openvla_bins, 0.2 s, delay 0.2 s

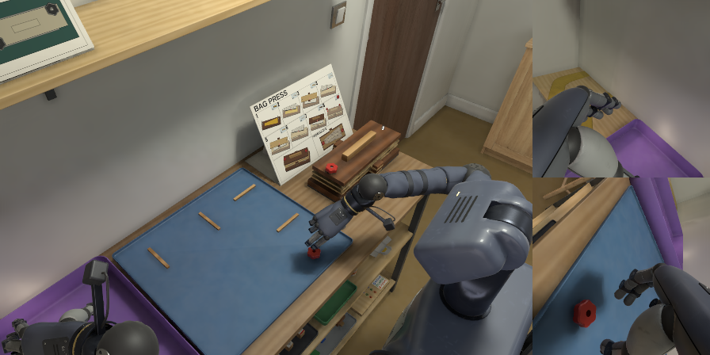R 155 172 1193, -30 44 85, -72 48 -50, 52, tips 15 14 124, 24 81 125, 6 80 125, -10 40 66, -22 39 60. L -330 221 659, -31 0 95, 93 -20 31, 96, tips 15 12 123, 21 -106 124, 4 -106 125, -13 -107 122, -28 -104 102. Camera 1029, -1 -73 -68

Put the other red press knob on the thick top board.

128 128 128 128 128 128 139 128 128 128 128 128 128 128 128 128 128 128 128 128 128 128 128 128 128 128 128 128 255 128 128 128 128 128 128 128 128 128 128 128 128 128 128 128
